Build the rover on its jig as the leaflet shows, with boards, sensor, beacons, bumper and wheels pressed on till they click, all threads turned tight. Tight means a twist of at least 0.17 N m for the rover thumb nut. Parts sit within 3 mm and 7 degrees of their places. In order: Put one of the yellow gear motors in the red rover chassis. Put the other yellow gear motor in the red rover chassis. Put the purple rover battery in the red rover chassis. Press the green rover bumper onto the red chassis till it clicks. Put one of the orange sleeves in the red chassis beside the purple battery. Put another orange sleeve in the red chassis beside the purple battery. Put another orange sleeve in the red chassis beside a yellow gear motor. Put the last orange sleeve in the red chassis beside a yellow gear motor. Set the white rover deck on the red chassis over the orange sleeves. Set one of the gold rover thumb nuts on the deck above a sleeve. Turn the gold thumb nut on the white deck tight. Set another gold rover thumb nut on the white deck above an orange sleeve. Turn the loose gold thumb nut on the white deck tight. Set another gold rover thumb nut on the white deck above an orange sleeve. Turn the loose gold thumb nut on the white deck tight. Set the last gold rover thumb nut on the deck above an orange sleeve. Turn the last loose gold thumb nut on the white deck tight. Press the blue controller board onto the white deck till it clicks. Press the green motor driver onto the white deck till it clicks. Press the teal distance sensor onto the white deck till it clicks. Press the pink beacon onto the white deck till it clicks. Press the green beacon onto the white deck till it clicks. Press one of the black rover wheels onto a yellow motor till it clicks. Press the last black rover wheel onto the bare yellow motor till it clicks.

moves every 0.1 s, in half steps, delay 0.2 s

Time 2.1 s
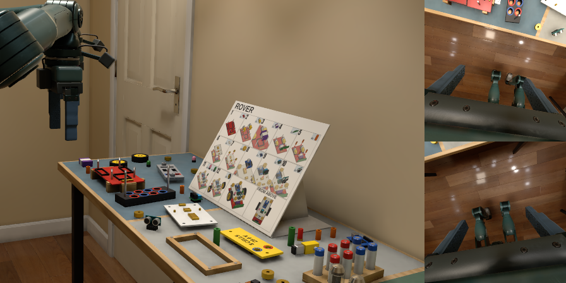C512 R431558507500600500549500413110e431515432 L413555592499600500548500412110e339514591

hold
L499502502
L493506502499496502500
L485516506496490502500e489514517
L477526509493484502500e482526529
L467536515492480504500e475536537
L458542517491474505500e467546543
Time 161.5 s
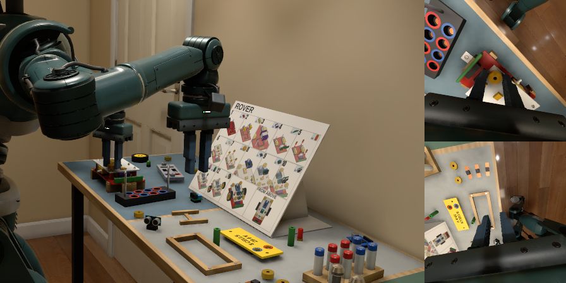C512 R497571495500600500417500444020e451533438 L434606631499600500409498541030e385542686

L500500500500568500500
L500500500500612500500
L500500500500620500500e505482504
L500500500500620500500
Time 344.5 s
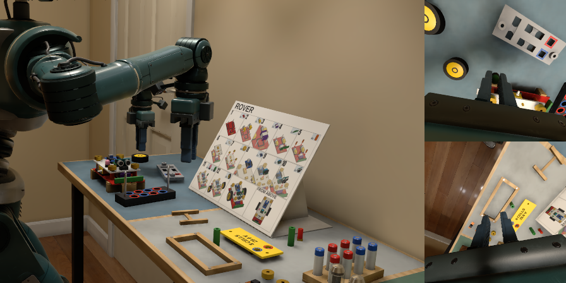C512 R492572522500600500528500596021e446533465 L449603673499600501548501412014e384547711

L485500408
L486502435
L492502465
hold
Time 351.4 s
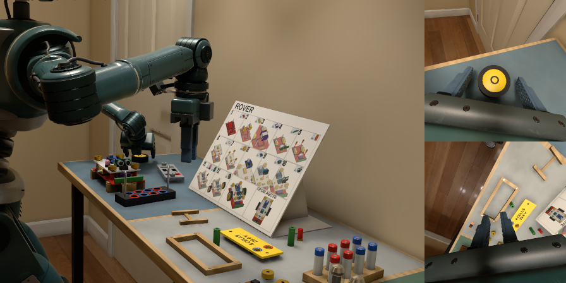C512 R492572522500600500528500596021e446533465 L444619721501565576600501498082e381553710

L500500500500500500460
L500500500500500500460
L500500500500500500490
L500500500500500500490
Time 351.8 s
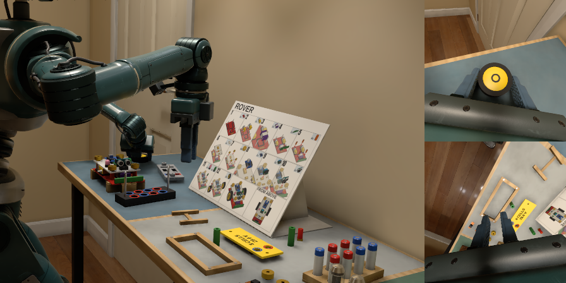C512 R492572522500600500528500596021e446533465 L444621721501565576600501498059e382554710

L500500500500500500490
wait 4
L500470497496502499500
L500440490489508501500
L503422471471522505500
L505420450454538506500
L504436431442548512500
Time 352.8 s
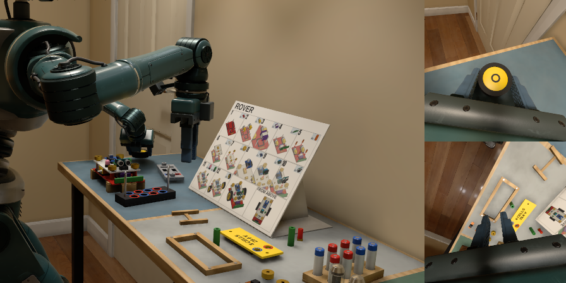C512 R492572522500600500528500596021e446533465 L444614720503568573600501495058e380551711

L504458416437554521500
L509476397435552527500
L513488379436548531500
L515502373440546539500
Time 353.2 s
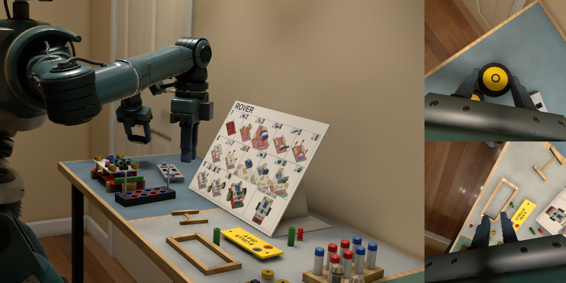C512 R492572522500600500528500596021e446533465 L445601707513591538593502463058e369541715

L518512376441544548500
L521518388443542552500
L521522404449540554500
L519536415456538552500
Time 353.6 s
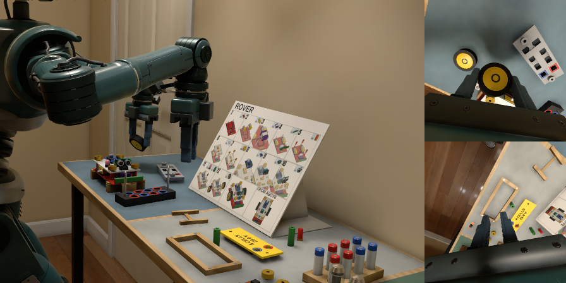C512 R492572522501600500528500596021e446533465 L448601681490599492574502432058e384542712

L519548425465532546500e611536420
L516552446480520531500e582520433
L512546469493508512500e544514458
L506528487497502503500
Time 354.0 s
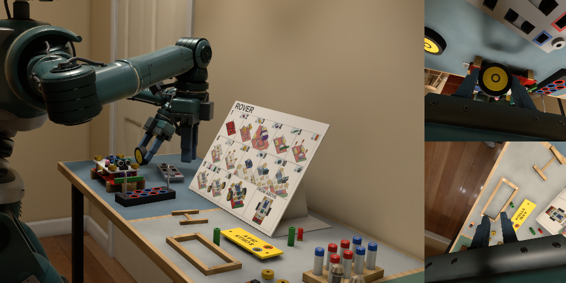C512 R492572522501600500528500596021e446533465 L452608662449580469552500414058e409551698

hold
hold
hold
hold
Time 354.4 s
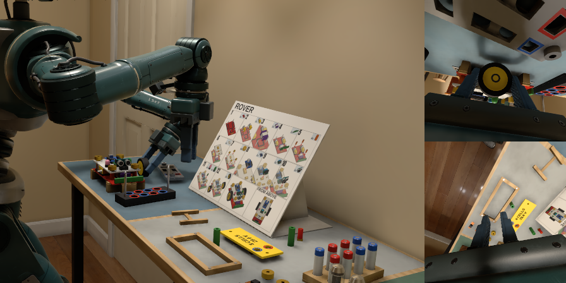C512 R492572522500600500528500596021e446533465 L454614657443576468548500412058e415553692

L490500497
L479500491
L482500491
L491500495
L493500497
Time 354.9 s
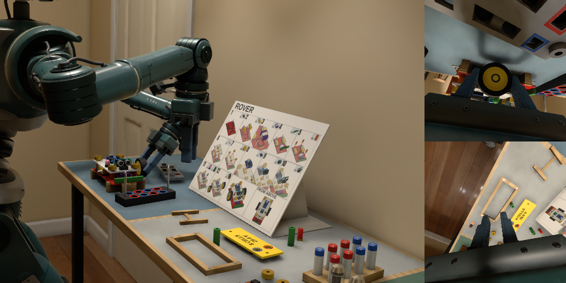C512 R492572522500600500528500596021e446533465 L452614657443576469548500412058e413553694

L489500494
L488500493
L488500493
L488500493
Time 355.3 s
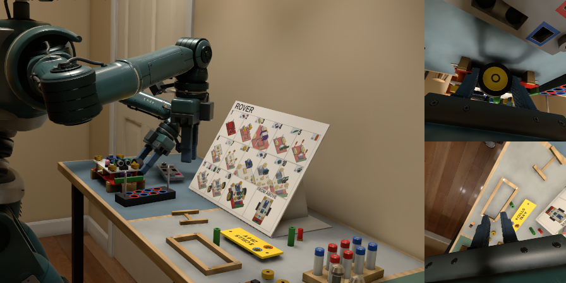C512 R492572522500600500528500596021e446533465 L449614655443576468548500412058e411553695

L488502493
L488502493
hold
hold
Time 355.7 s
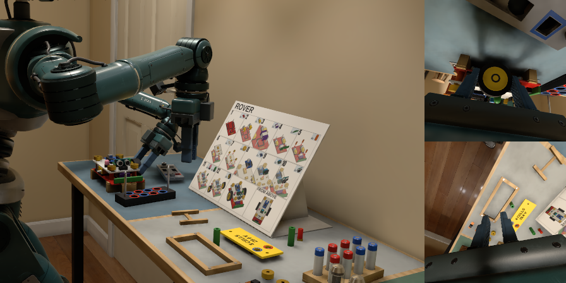C512 R493572522500600500528500596021e446533465 L448614655444577469548500413058e410553696

L485502490
L479504488
L474504484
L470506483
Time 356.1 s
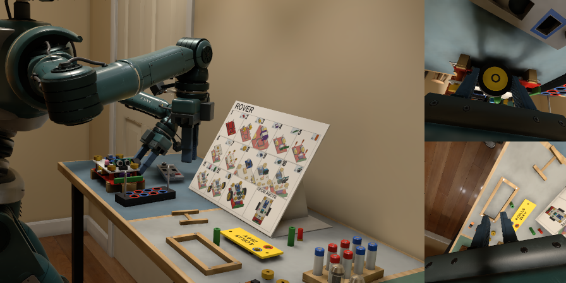C512 R493572523500600500528500596021e446533465 L448614655445577469549500413058e410553696

hold
L470506483
hold
hold
L477506487
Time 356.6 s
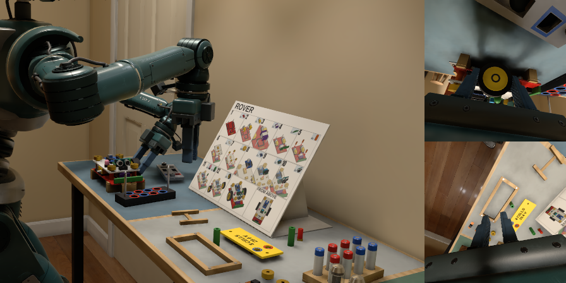C512 R493572523500600500528500596021e446533465 L448614654446578469549500413058e409553697

L486504492
L494504495497500507500
L498502499
L503500503
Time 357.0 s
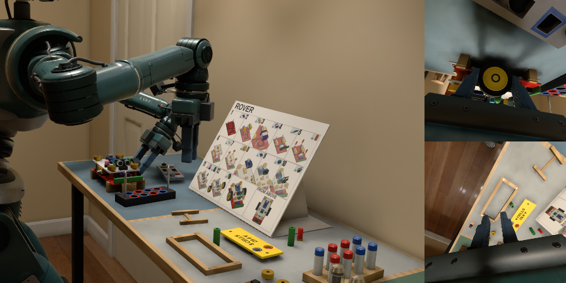C512 R492572522500600500528500596021e446533465 L448614654444577469549500413058e410553697

L507500503
L507500503
hold
hold
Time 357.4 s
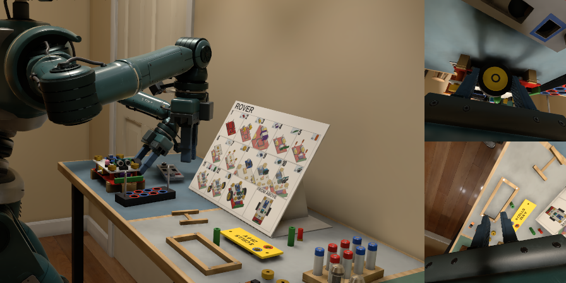C512 R492572522501600500528500596021e446533465 L449614655443575468549500413058e411554695

L500500500
L498500499501500498510
hold
hold
hold
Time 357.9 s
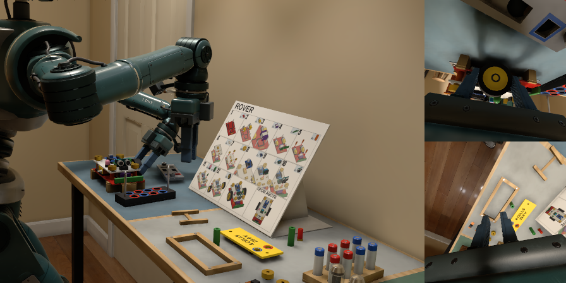C512 R492572522500600500528500596021e446533465 L448614655443576469549500413068e411554695

L502496501
L514480508
L527462517
L535456518e525464492
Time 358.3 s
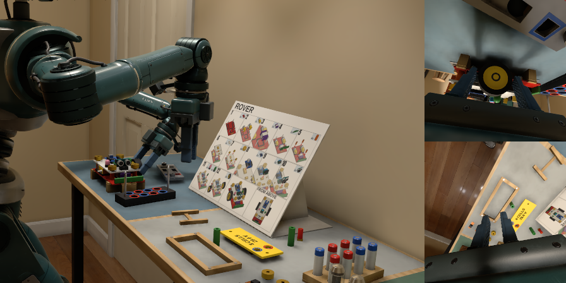C512 R492572522500600500528500596021e446533465 L449613655443576469549500413068e411553695

L529462515e525460492
L518476509
hold
hold
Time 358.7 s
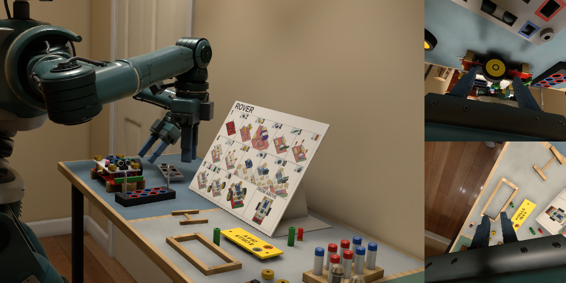C512 R492572522500600500528500596021e446533465 L455605659443576469549500413068e415547694

hold
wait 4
L496482505501492498514
L492464509503478493500
L493470515513454484500
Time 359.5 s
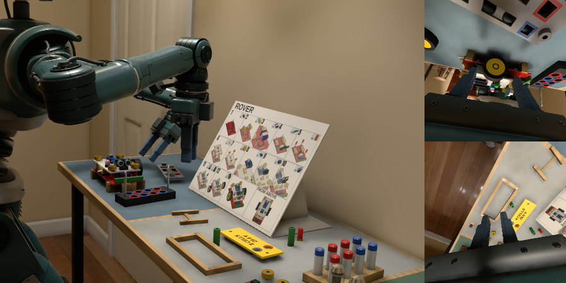C512 R492572522500600500528500596021e446533465 L455604659443576468549500413068e416546694

L496486517519432479500
L495498522524422480500
L494502526525420482500
L492502529528418487500e415474539
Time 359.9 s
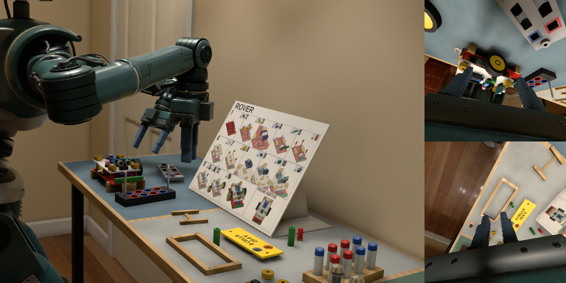C512 R492572522500600500528500596021e446533465 L454599662467586460578501438082e403542704

L489502532530418491500
L486502533532420498500
L482502535532420502500
L481502536532418508500
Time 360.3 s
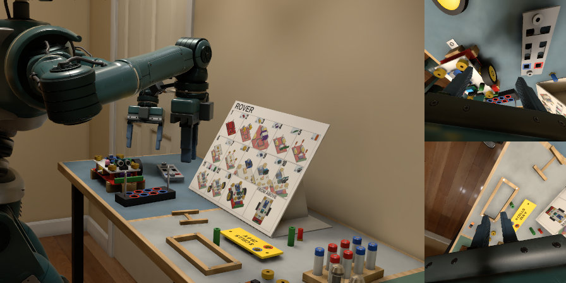C512 R492572522500600500528500596021e446533465 L452600668498595470600500494082e386537712

L480502535531418512500
L478502534529418515500
L475500534526418519500e518484497
L472500531523418526500
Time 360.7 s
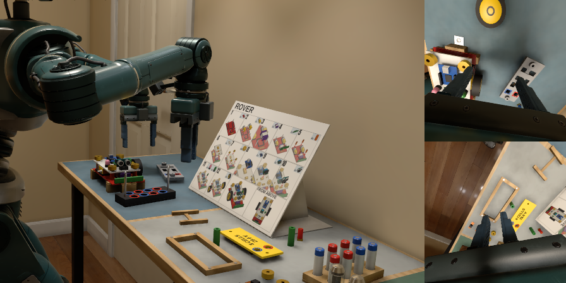C512 R492572522500600500528500596021e446533465 L448600676502600495586501551082e381534714

L470500530519420528500
L470500527515420530500
L470498525510418532500
L471498520505418535500
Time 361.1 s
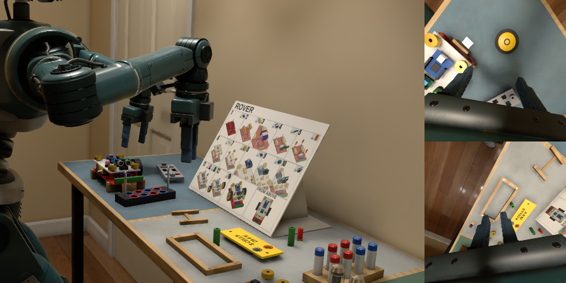C512 R492572522500600500528500596021e446534465 L442600683483598507541500591082e385532713

L469498519501420534500
L472498516496420533500
L476498514490420531500
L481502511483420530500e485512503
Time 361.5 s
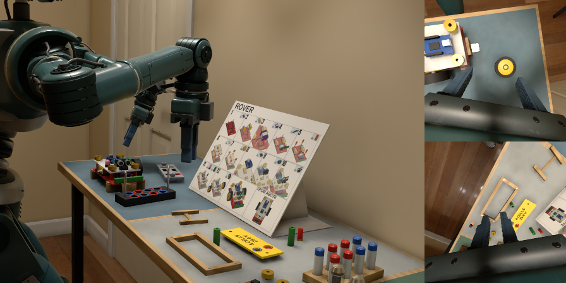C512 R492572522500600500528500596021e446534465 L434600688456589488474500597082e387534712

L484504507480420528500
L489506504477420525500
L493510505475424521500
L490526512480440515500
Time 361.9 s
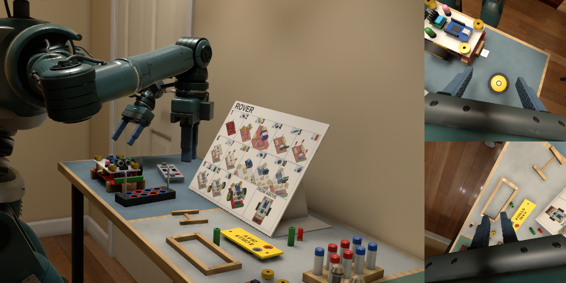C512 R492572522500600500528500596021e446532465 L431600689456577454429501570082e384536713

L486546517487460507500
L489556514493480502500
L495552506
L499532502
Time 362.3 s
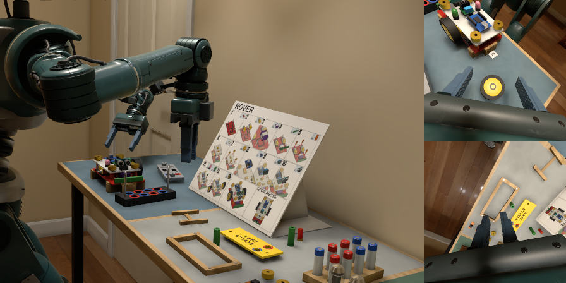C512 R492572522500600500528500596021e446532465 L429607692472566430407500536082e377542714

L500510500
hold
hold
hold
hold
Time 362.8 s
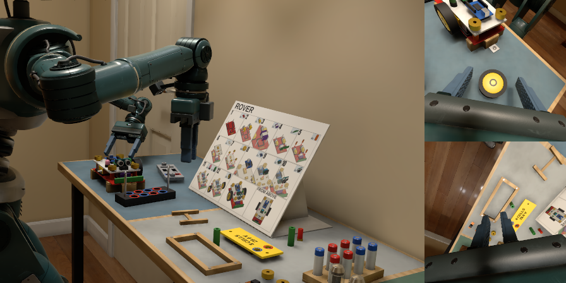C512 R492572522500600500528500596021e446532465 L429613692473565429407500536082e378545713

hold
L502498501
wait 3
L498520499
L497538497
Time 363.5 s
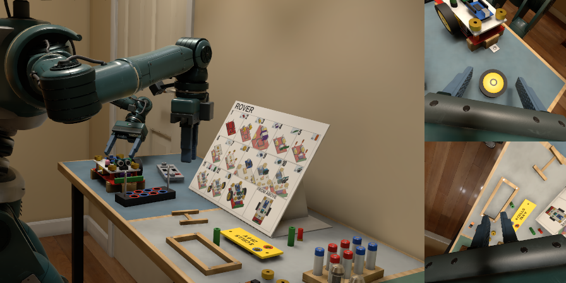C512 R492572522500600500528500596021e446532465 L429612692473566430407500536082e378545713

L497540497
L498530499500500500460
L500516500500500500460
L499506502500500500460
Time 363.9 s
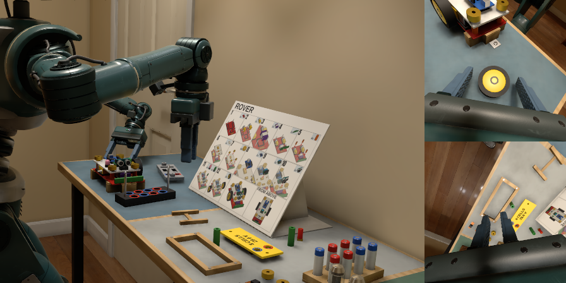C512 R492572522500600500528500596021e446532465 L428619692473565429407500536082e380549712

L500500500500500500460
L500500500500500500460
L500500500500500500490
L500500500500500500490
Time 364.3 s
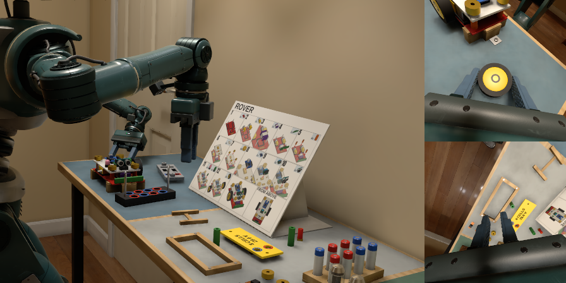C512 R492572522500600500528500596021e446532465 L428620692473565429407500536059e380549712

L500500500500500500490
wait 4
L500472500
L500440500
L501410498
L502398494503502500500
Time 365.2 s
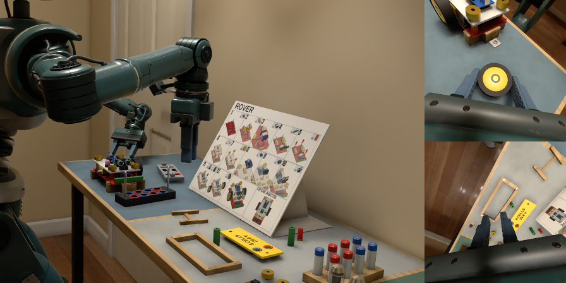C512 R492572522500600500528500596021e446532465 L428616692473565429407500536059e379548712

L511410480518508494500e480446512
L519436464535518485500
L527468450550526476500
L534490445556530468500
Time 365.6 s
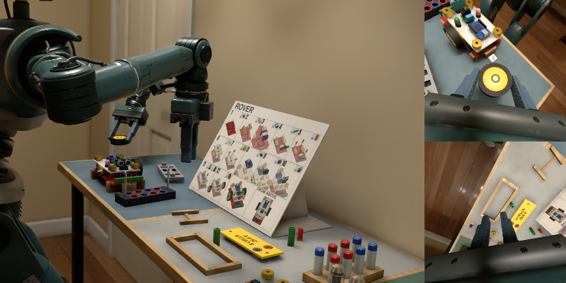C512 R492572522500600500528500596021e446533465 L430598689473573438408500540059e374538715

L533500450549526468500
L527500460537520473500
L515500479520512485500
L503500493507504495500
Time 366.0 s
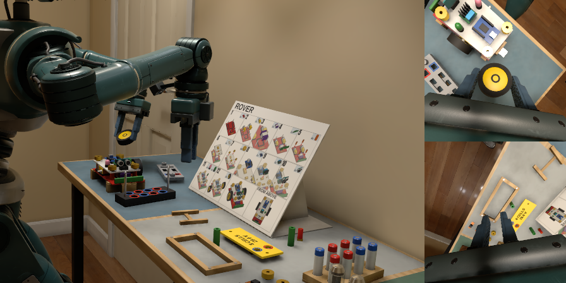C512 R492572522500600500528500596021e446533465 L436595678482595475418500558059e375531715

hold
L500500500
hold
B496504500
B489510500
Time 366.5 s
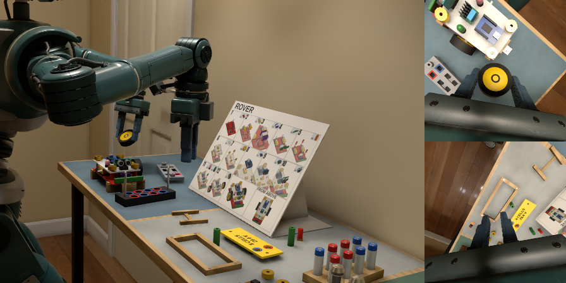C512 R492572522500600500528500596021e446533465 L438595677486597481420500560059e377530715

B481517500
B475523500
B469528500
B465531500
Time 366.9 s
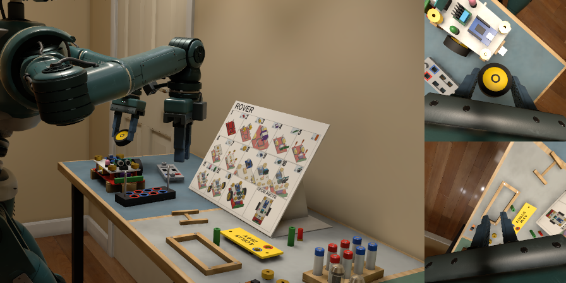C512 R485572524500600500528500596021e437533467 L430595678485597481420500560059e368530717

B463533500
B462534500
B463534500
B465531500
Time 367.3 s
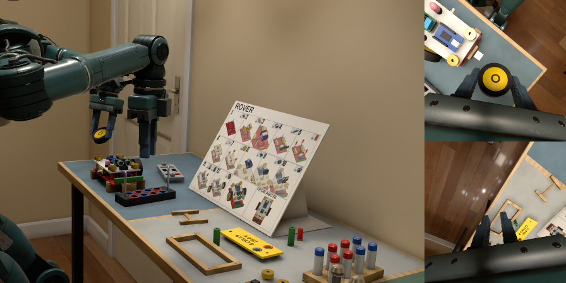C512 R465572529500600500528500596021e416533472 L411595683486597481420500560059e347530722

B470527500
B475522500
B482517500
B489510500
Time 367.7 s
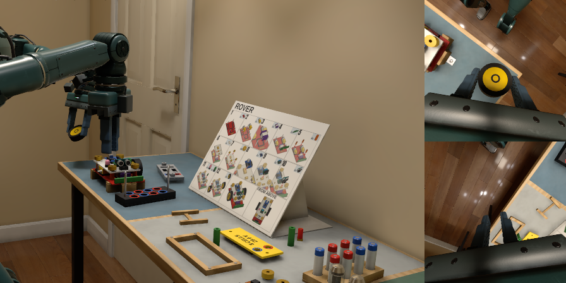C512 R448572533501600500528500596021e402533476 L393595687486597481420500560059e332530726

hold
hold
hold
hold
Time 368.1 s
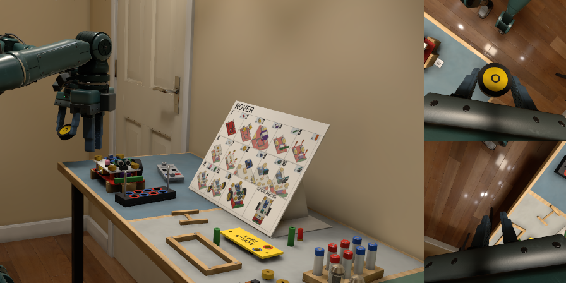C512 R441572535501600500528500596021e395533478 L386595689486597481420500560059e325530727

hold
hold
L514504473512506492500
L532510444524514480500
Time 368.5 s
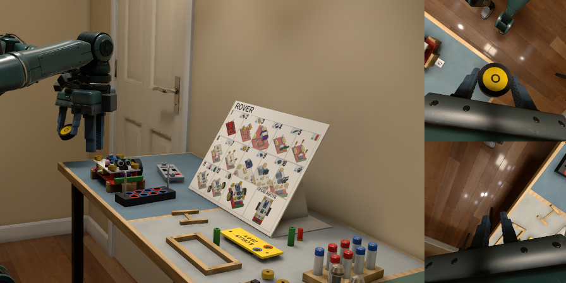C512 R441572535500600500528500596021e395533477 L387595689486597481420500560059e326530727

L548514415534520471500
L558516400539524465500
L562516391541526459500
Re498500499 L563516387540526457500e636502424
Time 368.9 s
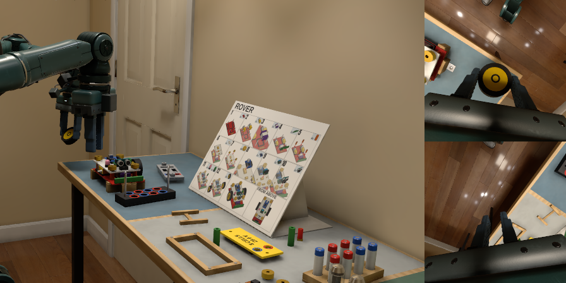C512 R441572535500600500528500596021e395533477 L393597679497600497426500567059e335530725

Re500498500 L565514385536524455500e634508405
Re500496500 L565514388533524452500e622518390
L558532400528524456500e598536389
L547552420523520462500e572546399
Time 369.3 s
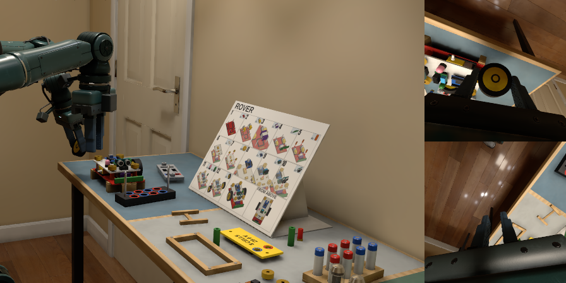C512 R441572535500600500528500596021e395533477 L406600655530592524440498580059e364531709

L527560450513512477500
L511556480
L503536497
hold
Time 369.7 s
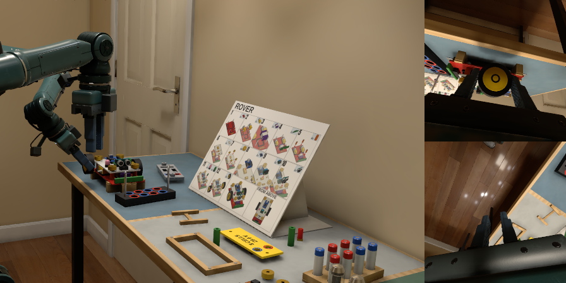C512 R441572535500600500528500596021e395533477 L416610637556576532451499587059e380539689

hold
L500500503
L502500504
L511500509
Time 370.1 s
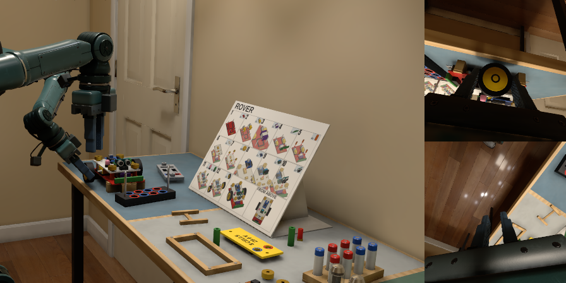C512 R441572535500600500528500596021e395533477 L416614637556576532451499587059e380542687

L520498514
L517498511
L509500508
L509500505
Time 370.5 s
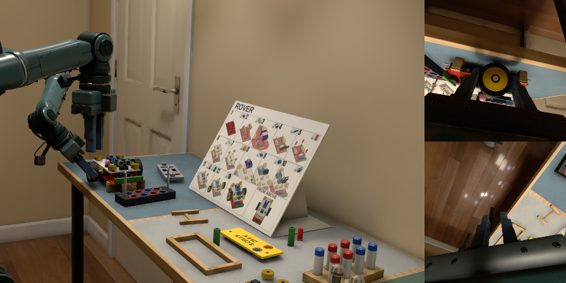C512 R441572535500600500528500596021e395533477 L419614639556576532451499587059e380542689

L511500506
L512500507
L514500509
L512500507
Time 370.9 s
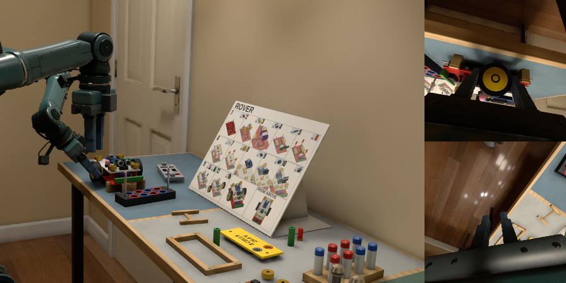C512 R441572535500600500528500596021e395533477 L421614640556576532452499587059e379541689

L515500510
L515502510
L515502510501500496500
hold
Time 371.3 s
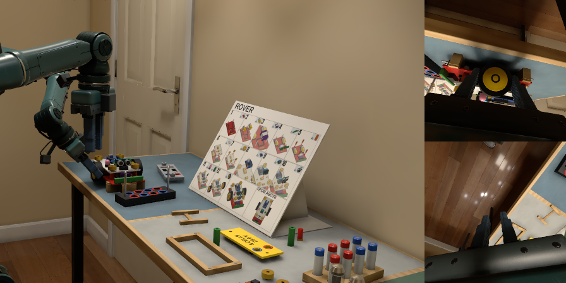C512 R441572535501600500528500596021e395533477 L422614640555577532452499588059e379541690

hold
L520502514
L526502516
L531502520
L535504520e500490503
